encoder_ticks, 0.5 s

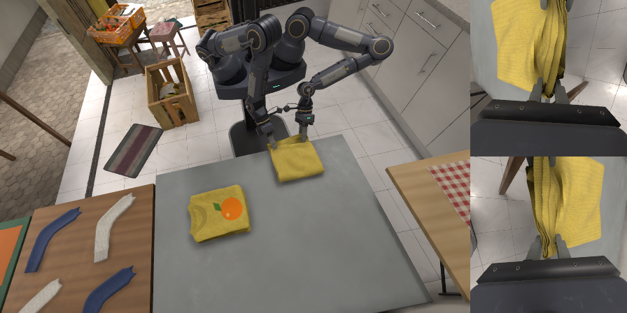R joints -41 76 -23 123 5 -46 -65, 431 -26 13, 60 21 -77, 79 0 62, 27. L joints 51 86 45 128 -162 62 8, 431 114 13, 61 -21 -77, -79 0 -62, 22. Torso joints 572. Base. Camera 998 -206 911, -53 -1 -85, 20 97 -14
1585,2912,1783,3450,2107,1529,1304,27,2630,3024,2560,3505,209,2758,2138,22,572,0,0,2048

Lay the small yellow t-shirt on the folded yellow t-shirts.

1586,2896,1778,3446,2099,1548,1302,9,2623,3012,2572,3500,229,2750,2134,10,572,0,0,2048
